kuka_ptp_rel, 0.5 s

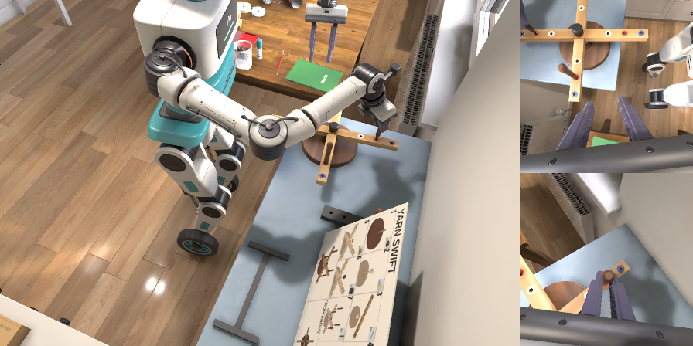R joints 81 24 -77 76 -105 70 11, 635 -56 975, 36 30 -88, 65 -76 0, 13. L joints 67 56 -53 117 -84 92 -25, 410 174 1014, 5 -36 -93, -99 -12 -1, 48. Torso joints 384. Base. Camera 437 -902 1810, -12 57 -81, 98 22 1

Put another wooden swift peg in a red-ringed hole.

R: PTP_REL {A1 -0.25, A2 0.10, A3 -0.04, A4 -0.14, A5 -0.08, A6 -0.26, A7 -0.24}
R: GRIP(0.5)
